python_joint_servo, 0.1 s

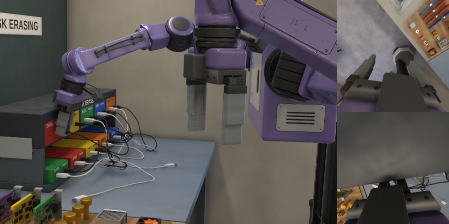R joints 111 3 45 55 -37 -72 66, 677 -82 1021, 24 -3 -97, -12 -99 0, 23. L joints 104 118 106 121 -10 -160 104, 257 523 1160, 0 0 -100, 48 -88 0, 94. Torso joints 816. Base. Camera 281 1201 1292, 6 -99 -16, -100 -7 2
right.servo_j([1.931, 0.061, 0.782, 0.958, -0.639, -1.249, 1.150])
right.gripper.move(0.023)
left.servo_j([1.810, 2.066, 1.844, 2.113, -0.174, -2.796, 1.810])
left.gripper.move(0.094)
torso.move(0.816)
base.move(0.000, 0.000, 0.000)

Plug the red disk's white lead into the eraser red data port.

right.servo_j([1.934, 0.063, 0.780, 0.964, -0.641, -1.245, 1.151])
left.servo_j([1.811, 2.063, 1.842, 2.112, -0.175, -2.795, 1.810])
